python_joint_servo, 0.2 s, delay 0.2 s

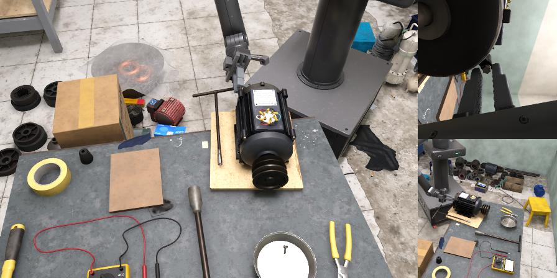R joints 62 94 18 104 -92 -71 56, 509 -98 158, 82 57 0, -17 24 96, 15. Camera 1180 293 871, -50 -38 -78, -59 81 -1
arm.servo_j([1.074, 1.647, 0.313, 1.812, -1.609, -1.235, 0.978])
arm.gripper.move(0.015)

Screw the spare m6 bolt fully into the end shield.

arm.servo_j([1.077, 1.643, 0.315, 1.820, -1.615, -1.236, 0.285])
